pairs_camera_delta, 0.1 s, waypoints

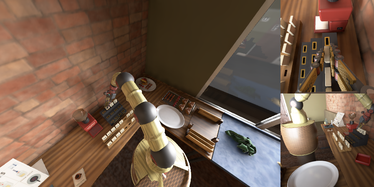R -364 142 1021, -39 88 28, -78 -47 40, 13. Base. Camera 1045, 0 -65 -76

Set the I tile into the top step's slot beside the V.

position x=+0 y=+4 z=+3 rotation rx=+0.6 ry=+0.4 rz=-0.3 grip=-13 | base forward=+1 left=+0 turn_left=+0.0
